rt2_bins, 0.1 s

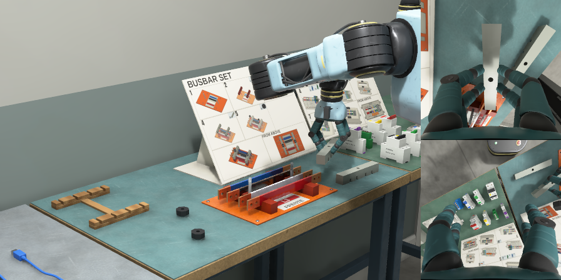R 519 -180 1139, 0 0 -100, 0 100 0, 112, tips 19 -66 131, 19 66 131, -19 66 131, -19 -66 131. L 479 75 931, 1 -1 -100, -70 -71 0, 17, tips 19 16 129, 19 -17 130, -19 -17 130, -19 16 130. Base. Camera -1103 994 1511, 90 -32 -30, -34 -94 0

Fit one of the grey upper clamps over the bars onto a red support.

0 128 128 128 128 128 128 0 128 128 128 128 128 128 128 128 128 128 128 128 123 139 131 128 128 151 251 128 128 128 128 128 128 128 128 128 128 128 128 128 128 128
